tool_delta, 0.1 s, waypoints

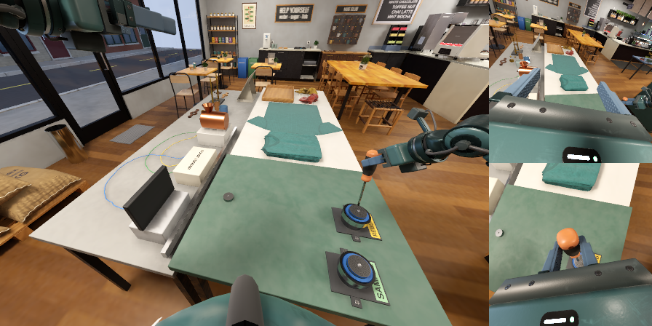R 379 307 396, -15 76 63, 97 -2 25, 32. L -175 -5 375, 47 17 87, 88 -1 -47, 110. Base. Camera 570, 0 62 79, 100 0 0

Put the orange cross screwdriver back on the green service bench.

R533446528531475455468 L500500500 B500500500
